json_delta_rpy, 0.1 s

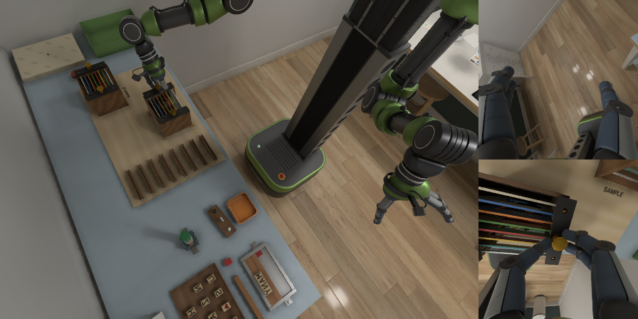R 661 -329 151, 3 -15 -99, 29 -95 15, 16, tips 0 -17 145, 12 15 146, -12 16 146. L 337 535 349, -18 68 -71, 67 -45 -59, 126, tips 0 75 145, 12 -74 147, -12 -74 147. Base. Camera 812 357 917, -30 -30 -91, -83 55 9

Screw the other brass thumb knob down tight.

{"right": {"position": {"x": 0.4, "y": -0.1, "z": 0.0}, "rotation": {"roll": 0.2, "pitch": -0.1, "yaw": -12.8}, "grip": 0.01}}
